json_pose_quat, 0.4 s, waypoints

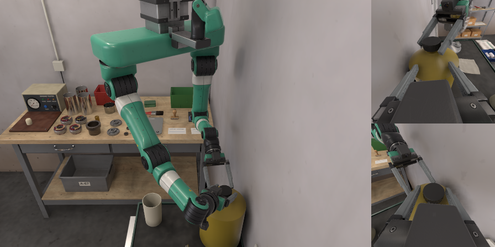R 404 -9 261, -32 83 -47, 93 36 0, 66. L 355 15 229, 81 -43 -41, -46 -89 1, 80. Base. Camera 870 -532 1002, -68 49 -54, 58 81 1
{"right": {"position": [0.404, -0.009, 0.261], "rotation": [0.426, -0.485, -0.705, -0.293], "gripper": 0.066}, "left": {"position": [0.355, 0.015, 0.229], "rotation": [0.132, 0.815, -0.199, 0.528], "gripper": 0.080}, "base": [0.000, 0.000, 0.000]}

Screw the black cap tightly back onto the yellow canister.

{"right": {"position": [0.404, -0.009, 0.262], "rotation": [0.424, -0.485, -0.706, -0.294], "gripper": 0.040}, "left": {"position": [0.355, 0.015, 0.224], "rotation": [0.129, 0.819, -0.201, 0.522]}}
